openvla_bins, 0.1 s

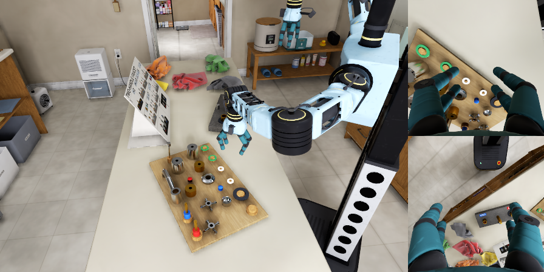R 377 -429 1198, 4 80 60, -50 54 -68, 112, tips 19 -66 131, 19 66 131, -19 66 131, -19 -66 131. L 114 40 1033, 3 79 62, 91 24 -35, 57, tips 19 37 131, 19 -37 131, -19 -37 131, -19 37 131. Base. Camera 767, -4 -80 -61

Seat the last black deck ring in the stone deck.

128 128 128 128 128 128 255 128 128 128 128 128 128 128 128 128 128 128 128 129 140 113 129 143 139 133 128 128 128 128 128 128 128 128 128 128 128 128 128 128 128
